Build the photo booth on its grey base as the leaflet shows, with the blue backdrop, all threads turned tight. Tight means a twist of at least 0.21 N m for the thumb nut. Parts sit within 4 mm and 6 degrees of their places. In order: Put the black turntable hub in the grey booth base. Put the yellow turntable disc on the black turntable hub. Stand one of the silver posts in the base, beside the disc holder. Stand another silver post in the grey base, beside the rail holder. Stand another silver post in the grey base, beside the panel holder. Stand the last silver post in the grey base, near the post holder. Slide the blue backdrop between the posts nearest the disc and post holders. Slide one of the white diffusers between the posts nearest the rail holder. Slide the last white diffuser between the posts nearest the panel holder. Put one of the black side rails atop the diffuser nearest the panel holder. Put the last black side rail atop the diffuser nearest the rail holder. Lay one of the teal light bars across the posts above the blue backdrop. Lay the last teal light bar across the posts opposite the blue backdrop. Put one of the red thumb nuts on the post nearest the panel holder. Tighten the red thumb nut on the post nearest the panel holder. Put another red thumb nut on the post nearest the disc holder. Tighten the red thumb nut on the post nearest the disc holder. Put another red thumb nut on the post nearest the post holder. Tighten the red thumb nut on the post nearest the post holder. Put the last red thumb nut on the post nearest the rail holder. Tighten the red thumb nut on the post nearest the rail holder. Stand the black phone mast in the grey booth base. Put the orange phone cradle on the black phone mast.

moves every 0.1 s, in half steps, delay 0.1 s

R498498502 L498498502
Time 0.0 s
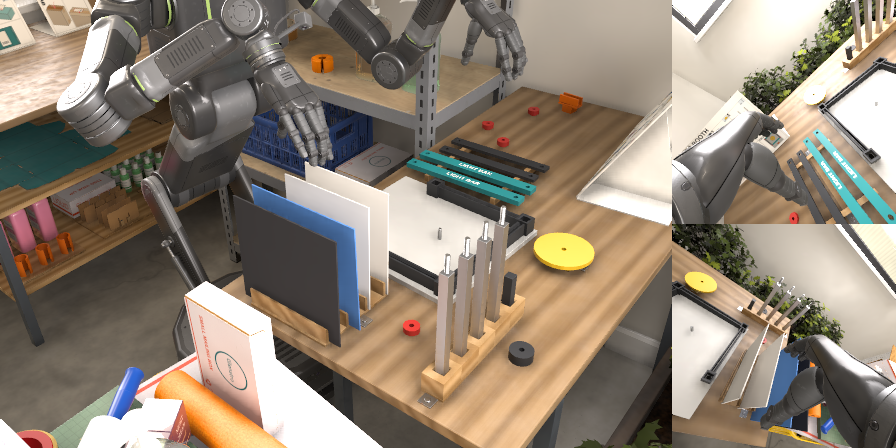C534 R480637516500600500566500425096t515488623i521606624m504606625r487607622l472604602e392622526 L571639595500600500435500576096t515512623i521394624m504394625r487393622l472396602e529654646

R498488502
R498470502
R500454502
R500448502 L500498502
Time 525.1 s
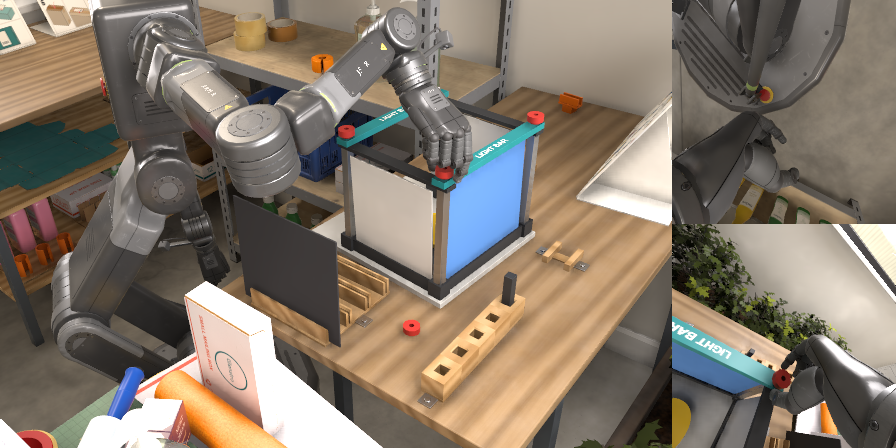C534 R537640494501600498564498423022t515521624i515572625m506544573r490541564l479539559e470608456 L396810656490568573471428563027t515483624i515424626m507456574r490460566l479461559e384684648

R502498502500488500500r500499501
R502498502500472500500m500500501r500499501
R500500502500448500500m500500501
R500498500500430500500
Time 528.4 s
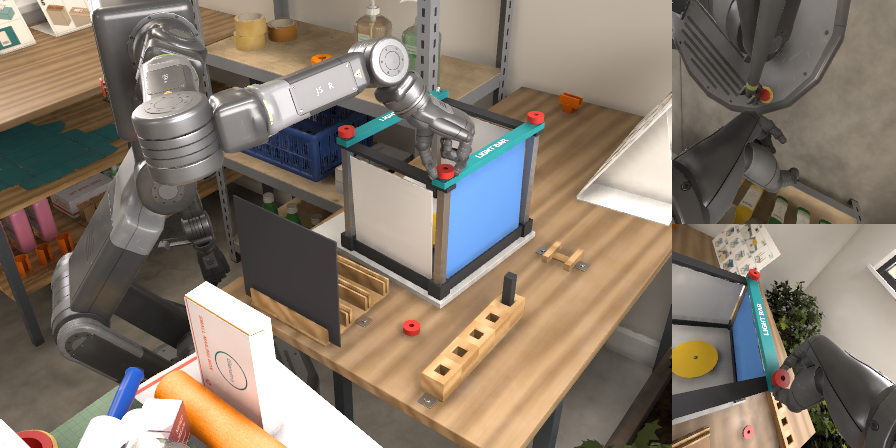C534 R537640494502600501600498506012t513528624i515564625m507544563r490541557l478541551e447597447 L396810656490568573471428563027t515483624i515424626m507456574r490460566l479461559e384684648

R501498504500536500500t507535485m500501499r500501499
R502498502500536500500
R502498502500536500500
R501498504500534502500
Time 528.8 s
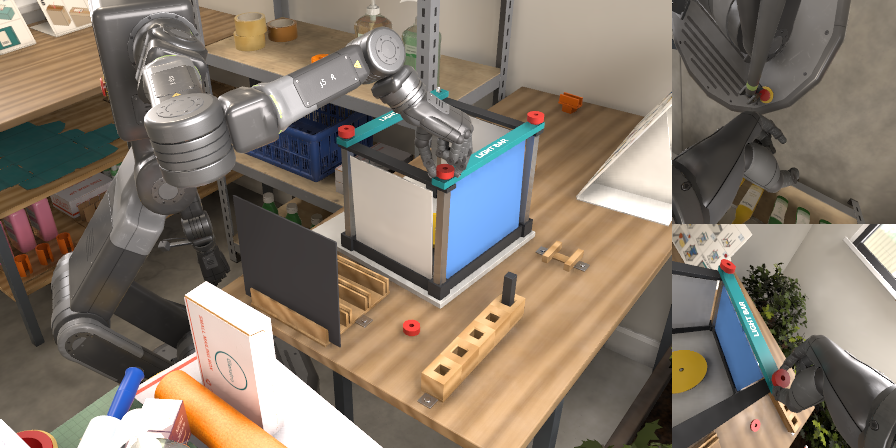C534 R537640494503600500598497482012t513528624i515564625m507545562r490542556l478541551e450599448 L396810656490568573471428563027t515483624i515424626m507456574r490460566l479461559e384684648

R501498504500534502500
R501498504498534502500
R502498502498534500500
R502498502500534500500
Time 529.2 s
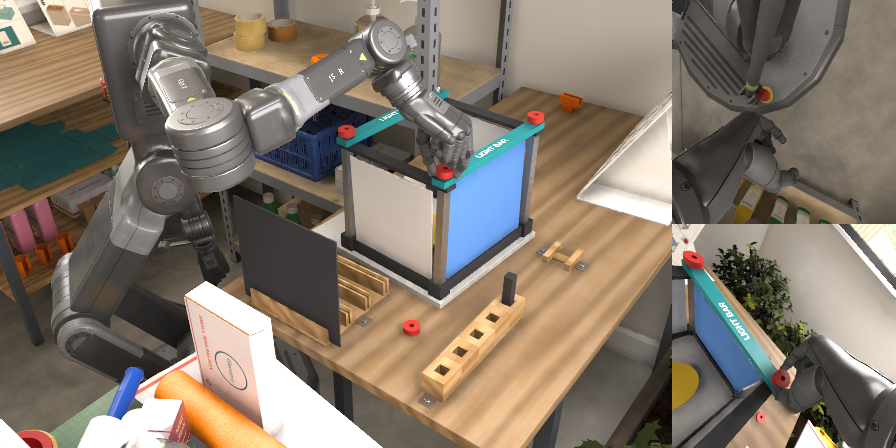C534 R537640494502600500591498460012t513528624i515564625m507545562r490542556l478541551e456601450 L396810656490568573471428563027t515483624i515424626m507456574r490460566l479461559e384684648

R502498502500536500500t508535485i506468485r500501499
R501498504500536502500
R501498504498534502500
R501498504498534502500
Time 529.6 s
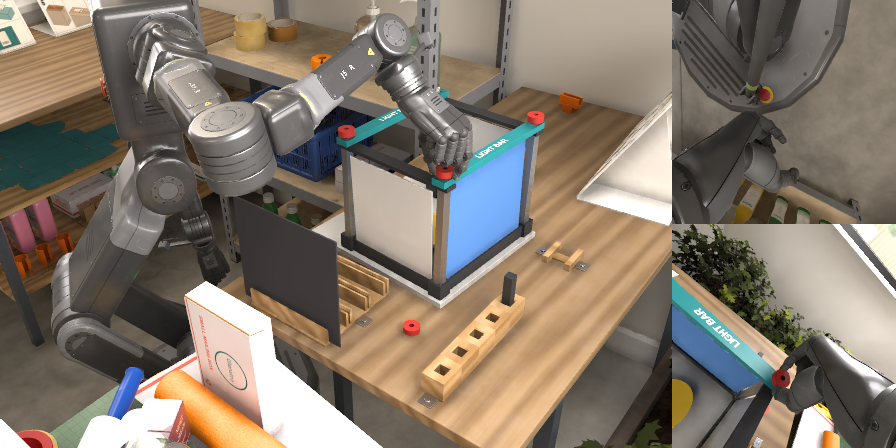C534 R537640494502600499579498439012t514528624i515564625m507545562r490543556l478541551e463604452 L396810656490568573471428563027t515483624i515424626m507456574r490460566l479461559e384684648

R501498504500534500500
R501498504500530500500
hold
hold
